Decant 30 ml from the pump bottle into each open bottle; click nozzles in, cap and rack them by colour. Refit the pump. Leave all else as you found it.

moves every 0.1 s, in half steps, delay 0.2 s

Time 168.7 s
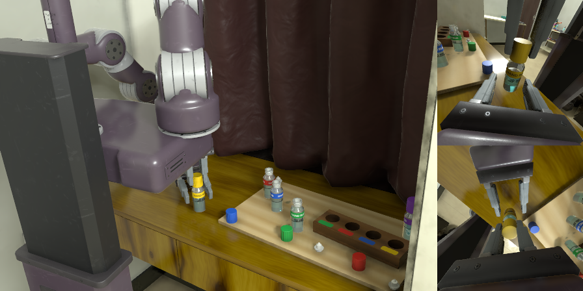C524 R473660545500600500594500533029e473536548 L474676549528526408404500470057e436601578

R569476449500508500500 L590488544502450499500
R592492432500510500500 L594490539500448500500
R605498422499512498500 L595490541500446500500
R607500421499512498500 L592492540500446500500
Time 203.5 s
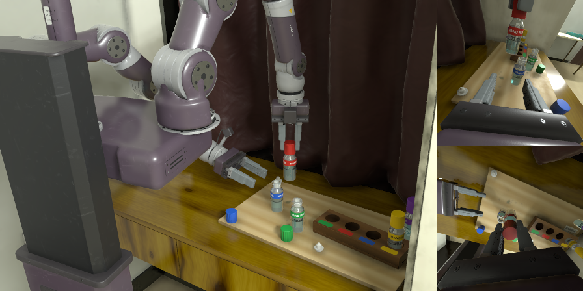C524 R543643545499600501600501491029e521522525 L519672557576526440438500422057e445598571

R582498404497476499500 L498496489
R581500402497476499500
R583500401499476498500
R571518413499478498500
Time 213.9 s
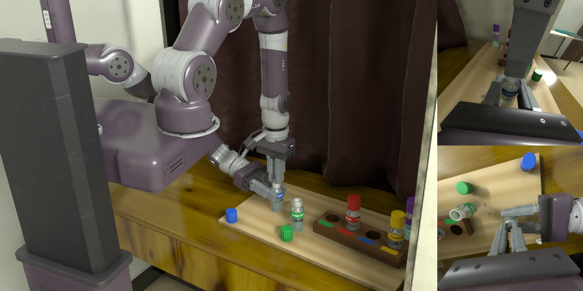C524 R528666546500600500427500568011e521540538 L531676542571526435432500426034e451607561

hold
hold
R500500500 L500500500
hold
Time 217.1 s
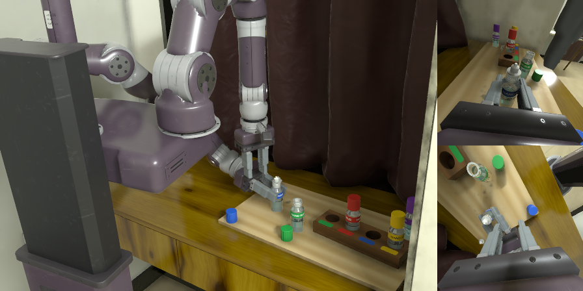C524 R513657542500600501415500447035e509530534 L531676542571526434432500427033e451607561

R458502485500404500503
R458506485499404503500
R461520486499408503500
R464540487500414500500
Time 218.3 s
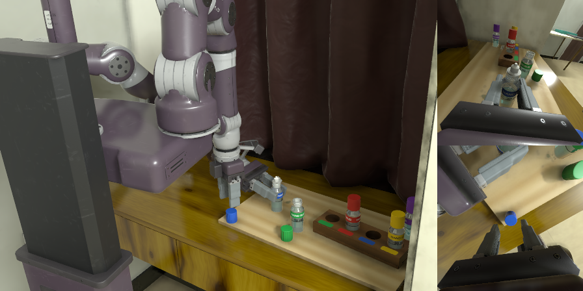C524 R495674536500600500547500412045e492547528 L531676542571526434432500426033e451607561

hold
hold
hold
R500500500
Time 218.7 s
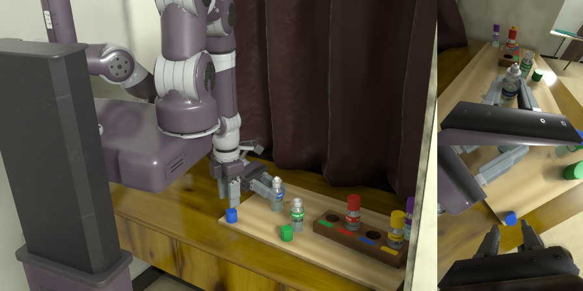C524 R495674536500600500547500412045e492547527 L531676542571526434432500426033e451607561

hold
hold
hold
R499514498500500500497
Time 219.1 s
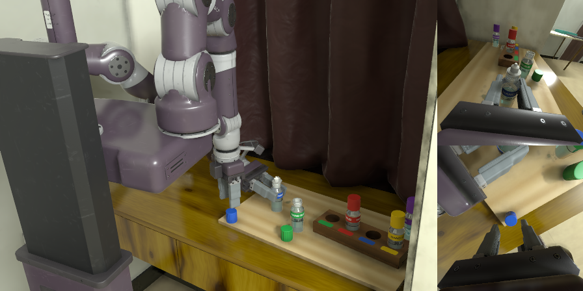C524 R495674536500600500547500411045e492547527 L531676542571526434432500426033e451607561

R501528497
R502520499
R500506500
hold
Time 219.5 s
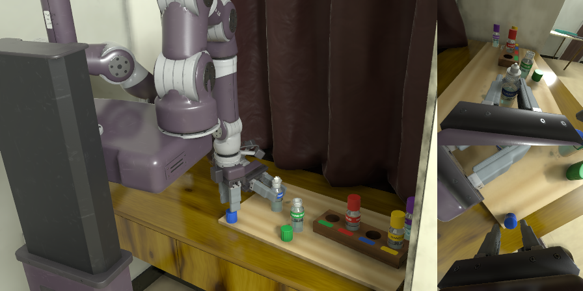C524 R496678535500600500547500411042e493551527 L531676542571526434432500426033e451607561

hold
hold
hold
hold
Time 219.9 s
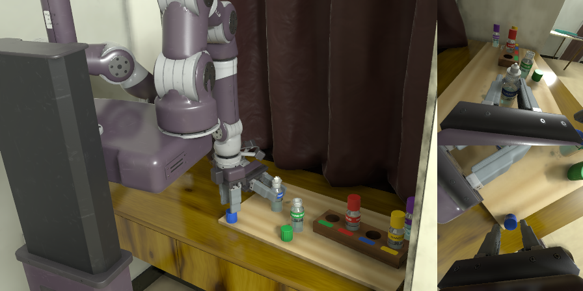C524 R496678536500600500547500411042e493552527 L531676542571526434432500426033e451607561

hold
hold
Re503498510
Re510496524
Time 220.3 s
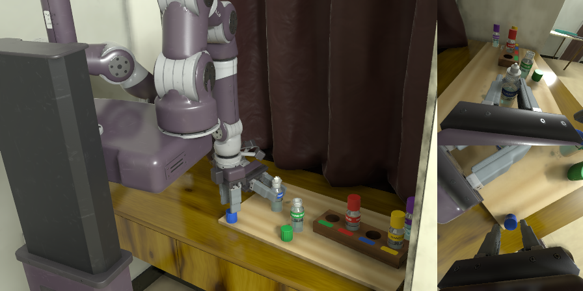C524 R496678536500600500547500411042e493552527 L531676542571526434432500426033e451607561

R499502498e517500544
R499518498e521516555
R499534498500500500497e524532563
R507548500e524548558
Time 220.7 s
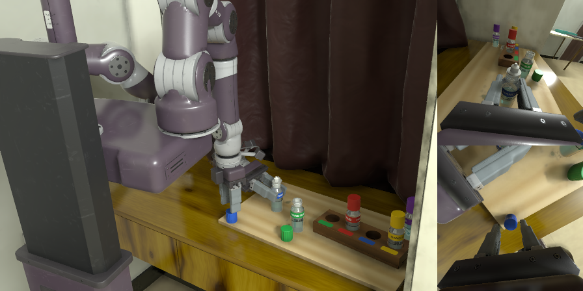C524 R496678536499600500547500412042e493551527 L531676542571526434432500426033e451607561

R514548496
R498502501502500499500
R498500497500500500500
hold
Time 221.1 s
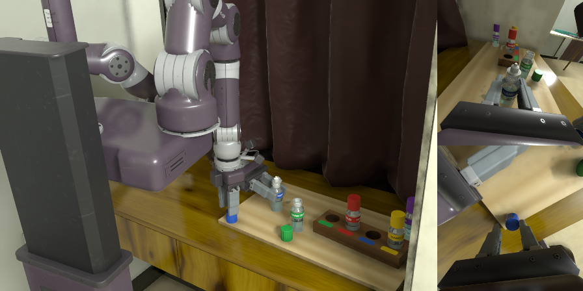C524 R494681536497600500546501411039e495554532 L531676542571526434432500426033e451607561

hold
hold
R502492499501500497506
R505488497501500495500
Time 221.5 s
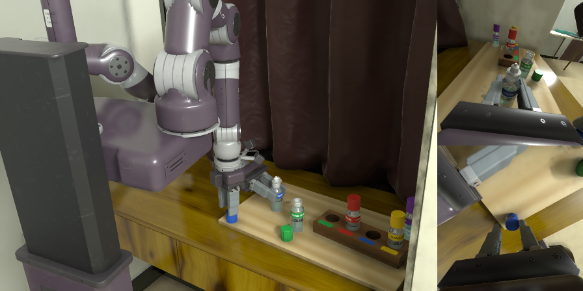C524 R494681536497600500547501412039e495554533 L531676542571526434432500426033e451607561

R507490496501500495500
R504498495
R502512499
R500524500
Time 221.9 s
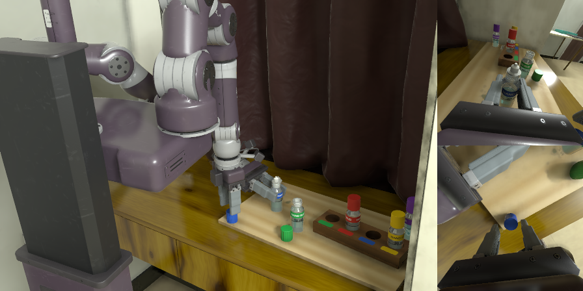C524 R496679535500600500547500412045e493553527 L531676542571526435432500426033e451607561

R499528498
R499526498
R499516498
hold
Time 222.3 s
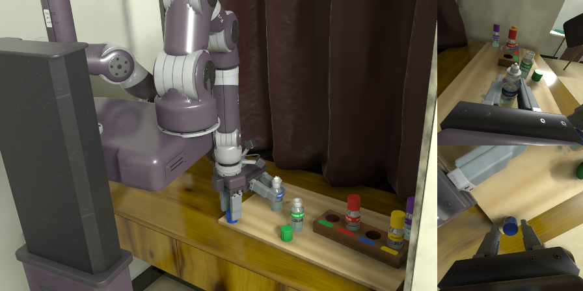C524 R496685535499600500547500412045e494558529 L531676542571526434432500426033e451607561

hold
hold
R500496500500500500488
R500496500500500500480
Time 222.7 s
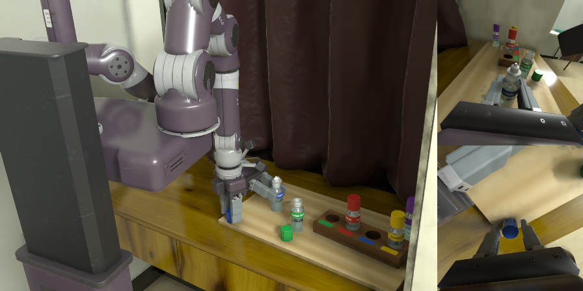C524 R496686535500600500547501412045e494559529 L531676542571526434432500426033e451607561

R500496500
hold
hold
R499496498500500500495
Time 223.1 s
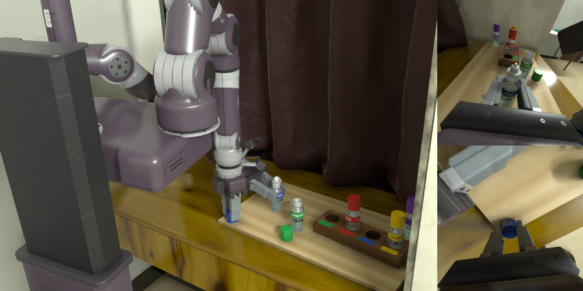C524 R496685535499600500547501412029e494559529 L531676542571526434432500426033e451607561

R500482500e507482512
R501462502
R509432504500498500500
R518408506
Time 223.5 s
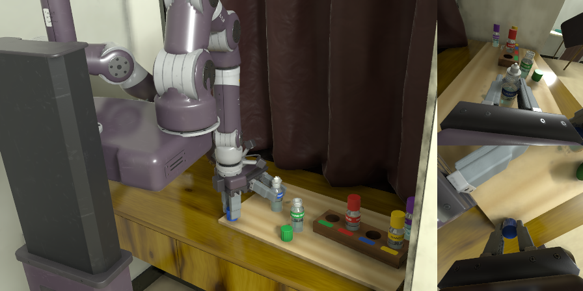C524 R496683535499600500547501411029e495557530 L531676542571526434432500426033e451607561

R528390508500496500500
R543390514498494501500
R571424525498492501500
R595464534498490501500
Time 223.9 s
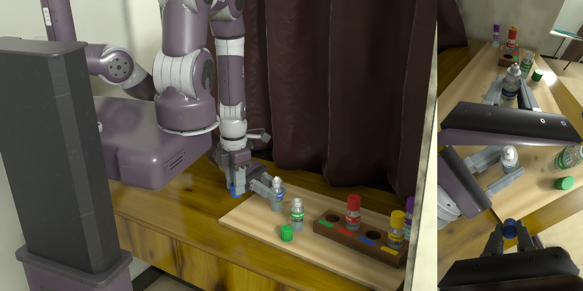C524 R501663537500600502549502413029e497539530 L531676542571526435432500426033e451607561

R586490530497492499500
R562498521499494498500
R545498517501494497500
R541498517
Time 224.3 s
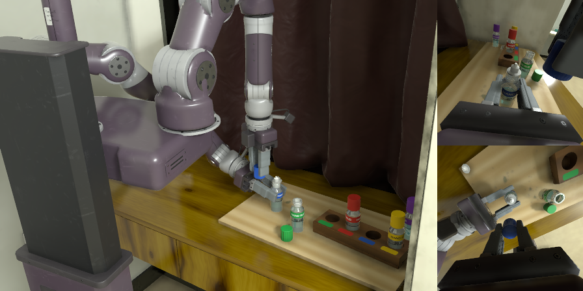C524 R518656543498600500553501415029e514529537 L531676542571526434432499427033e451607561

R537504515500496500500
R527520510500496500500
R518526506
R508514505
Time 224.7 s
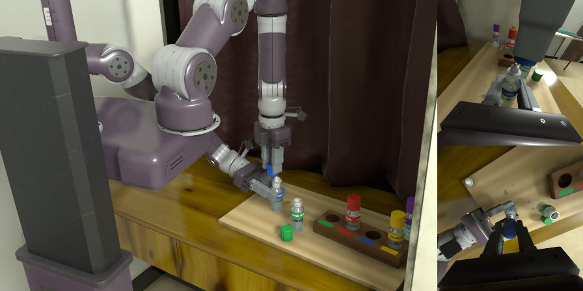C524 R527658546499600500557501418029e523531540 L531676542571526434432500426033e451607561

R501502502
hold
hold
R499504498
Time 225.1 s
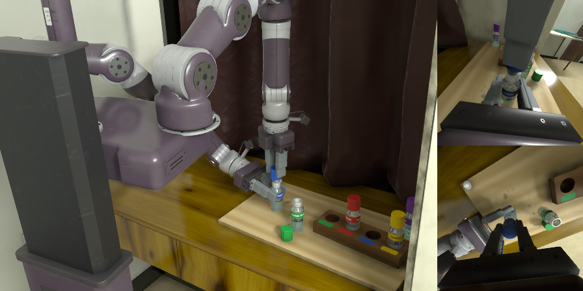C524 R528660547499600500557501418029e524533540 L531676542571526434432500426033e451607561

R498510497
R496510498
R497508499
R497506499
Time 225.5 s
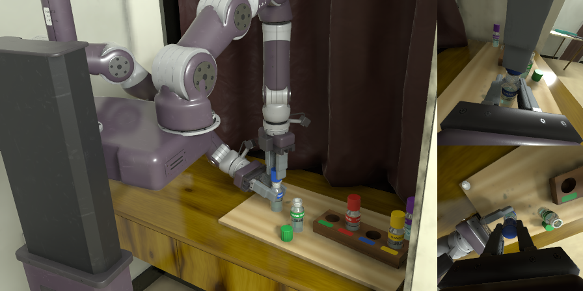C524 R528662546499600500557501418029e524535540 L531676542571526434432500426033e451607561

R497504499
hold
hold
hold
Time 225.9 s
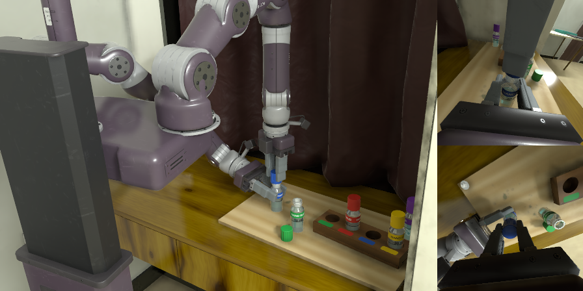C524 R528663546499600500557501418029e524536540 L531676542571526434432500426033e451607561

hold
hold
hold
hold
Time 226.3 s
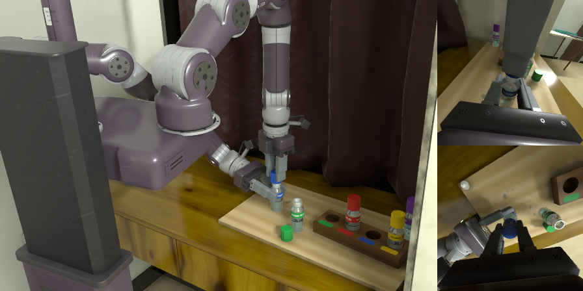C524 R528663546499600500557501418029e524536540 L531676542571526434432500426033e451607561

R496506498 Le508496505
R496514498
R496510498
L499498498
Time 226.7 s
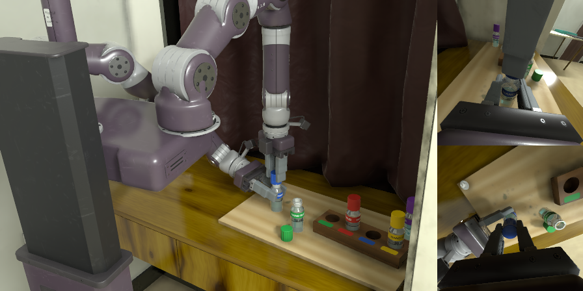C524 R528665546499600500557501418029e523538540 L531676542571526434432500426034e452606561

hold
hold
R499500498502526499500
R497500499500556500500
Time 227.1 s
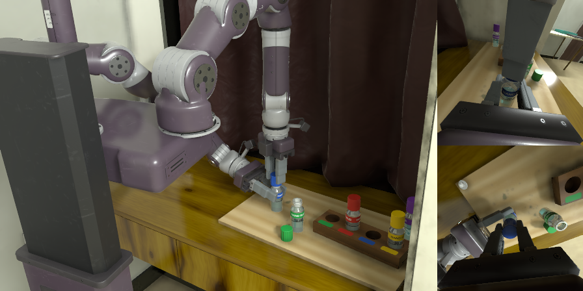C524 R528665546499600500557501418029e523538540 L531676542571526434432500426033e452606561

R498500501500584500500
R498500501499602498500
R499500498499610498500
R499500498499612498500
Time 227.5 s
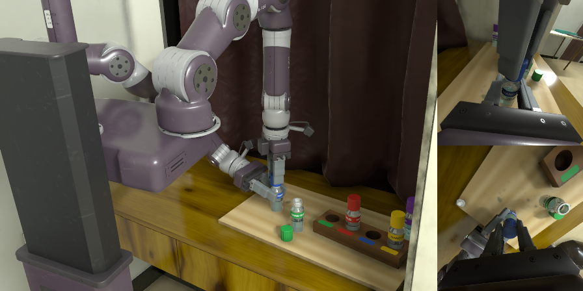C524 R528665546499600501505501400029e524538540 L531676542571526434432500427033e452606561

R499500498497612499500
R500500500496612500500
R499500498498612501500
R499500498498612501500
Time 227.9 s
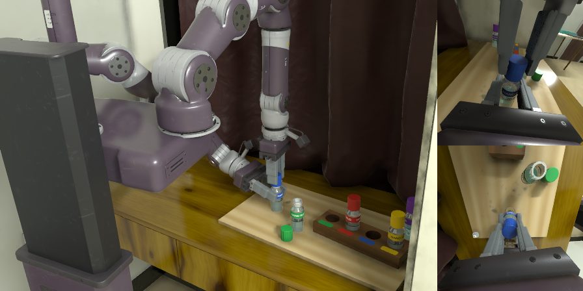C524 R528665546501600501432501427029e523538540 L531676542571526434432500427033e452606561

R498500497500612500500
R496500498500612500500
R496500498500610500500
R496500498499610498500
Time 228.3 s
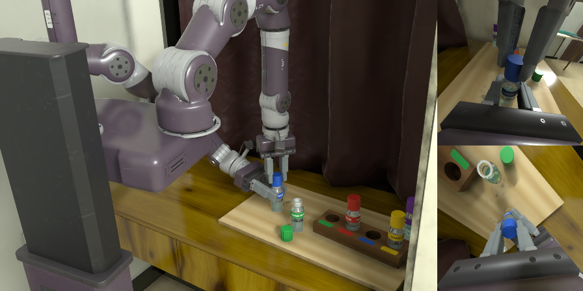C524 R528665546501600501401501490029e523538539 L531676542571526434432499426033e452606561

R496500498497610499500
R496500498498610501500
R495502496500610500500
R495502496499610498500
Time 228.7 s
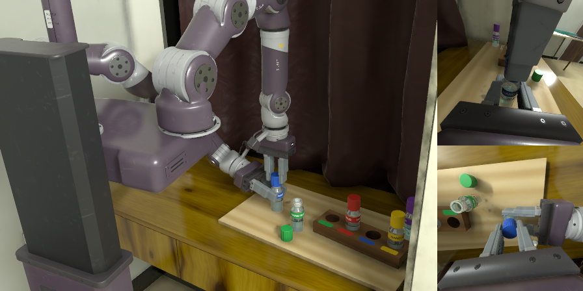C524 R529665547501600500424501565029e522539540 L531676542571526434432499426033e452606561

R495500496500610500500
R496500498498608501500
R495502496498610501500
R495502499500610500500
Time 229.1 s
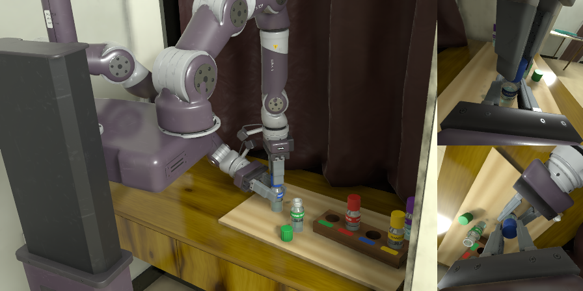C524 R529665546501600500495500600029e522539540 L531676542571526434432499426033e452606561

R493502497500610500500
R495502499500608500500
R495502499500608500500
R495502499501610502500
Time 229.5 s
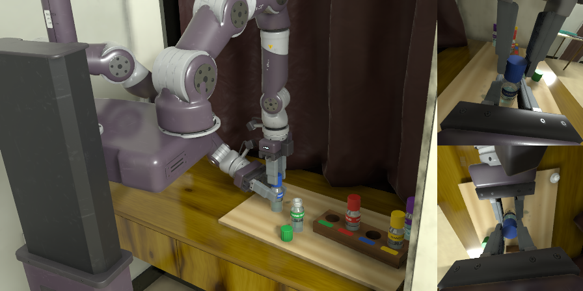C524 R528665546500600499575500566029e523539540 L531676542571526434432499427033e452606561

R495502499501610502500
R495502499501608502500
R495500499501592502500
R496500500500570500500
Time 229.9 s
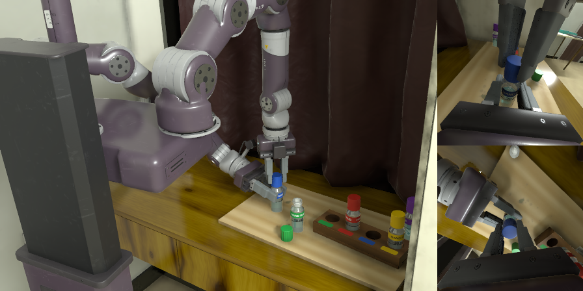C524 R528665546500600500600500491029e523539540 L531676542571526434432499427033e452606561

R496500500501540502500
R495500499501514502510
hold
hold
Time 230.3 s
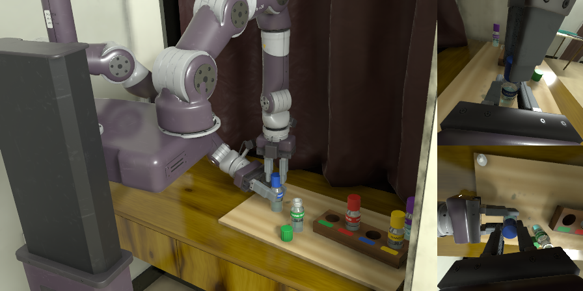C524 R528666546499600500591500459029e523539540 L531676542571526434432499427033e452606561

R497500499
R499498498500496500500
R498498497500474500500
R496498498500446500500
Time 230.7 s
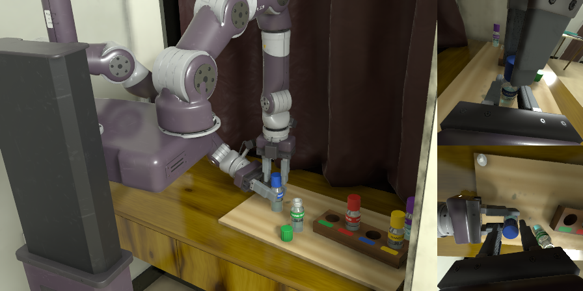C524 R528666546499600500591501459039e523539540 L531676542571526435432500426033e452606561

R497498499500420500500
R496498498501402502500
R496500498501392502500 L497498499
R497498499502392499500
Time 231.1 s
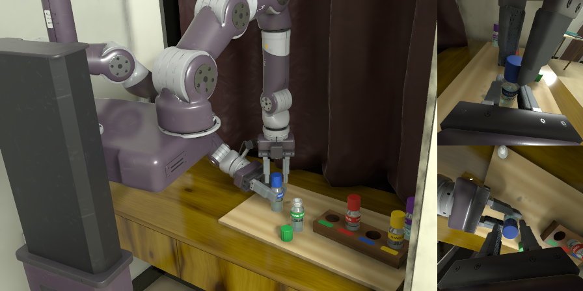C524 R528666546499600499599501512039e523539540 L531676542571526435432500426033e452606561

R497498499502392499500
R496498498501394502500
R499498498501394502500
R499498498500394500500
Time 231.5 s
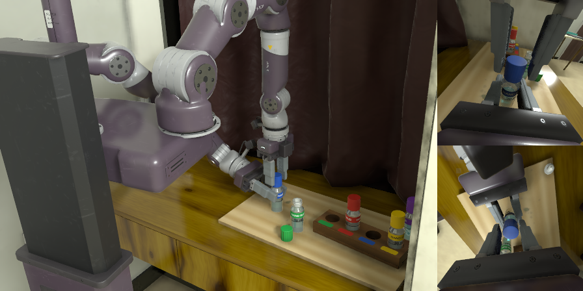C524 R528666546500600499561501579039e523539540 L531676542571526435432500426033e452606561

R496498498500392500500
R495500499500392500500
R497500499500394500500
R497498499500394500500
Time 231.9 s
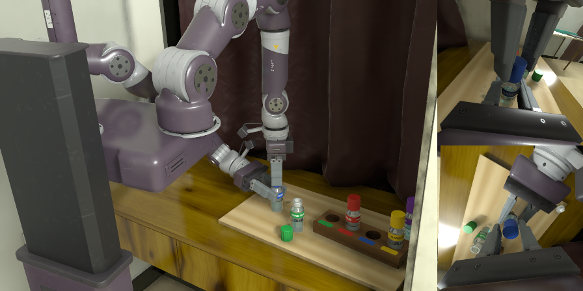C524 R528666546500600499496501600039e523539540 L531676542571526435432500426033e452606561

R496498498501392502500
R496498498501392502500
R499498498500394500500
R497498499502394499500
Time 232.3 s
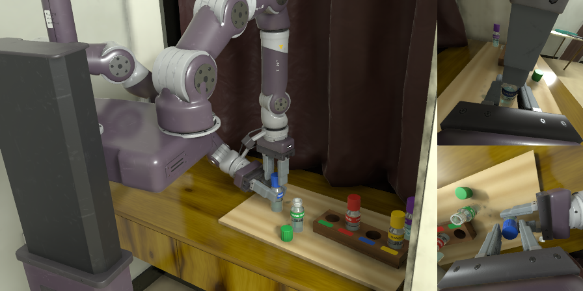C524 R528666546500600500420501560039e523539540 L531676542571526435432500426033e452606561

R497500499500392500500
R496498498500396500500
R496498498500410500500
R497498499500432500500
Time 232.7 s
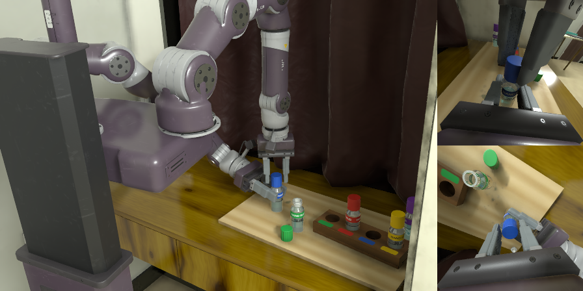C524 R528666546501600500400501495039e523539540 L531676542571526435432500426033e452606561

R498498501500460500500
hold
hold
hold
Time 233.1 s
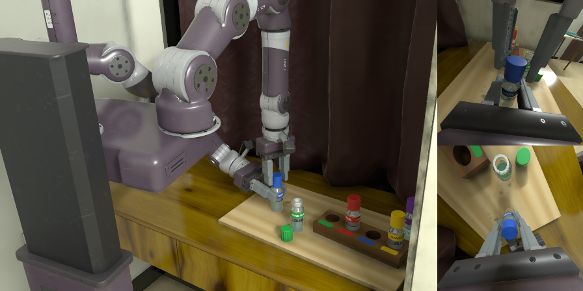C524 R528666546500600501411501454039e523539540 L531676542571526435432500426033e452606561

R497498499500502500485 L497498499500500500494
hold
hold
hold
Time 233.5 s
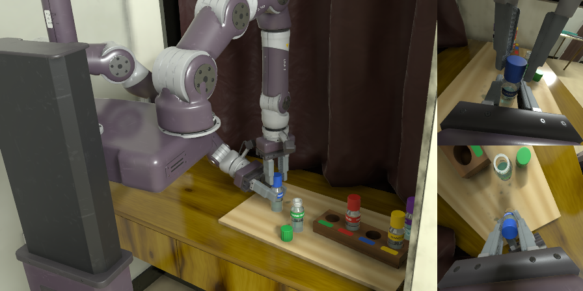C524 R528666547500600501411501455029e523539540 L531676542571526434432500426033e452606561

R496498498500514500500
R496498498500538500494
R498498497499568498500
R498498497499592498500
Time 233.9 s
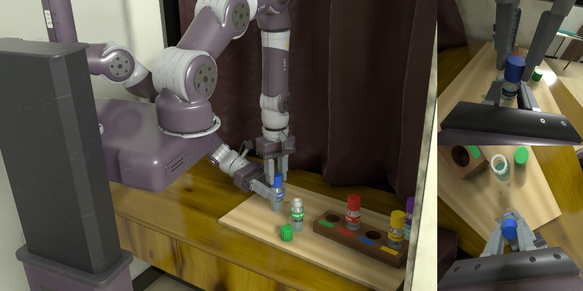C524 R528666546500600501408501461029e523539540 L531676542571526434432500427033e452606561

R496498498500604500500
R496500498500608500500
R495498496499608498500
R496498498499608498500
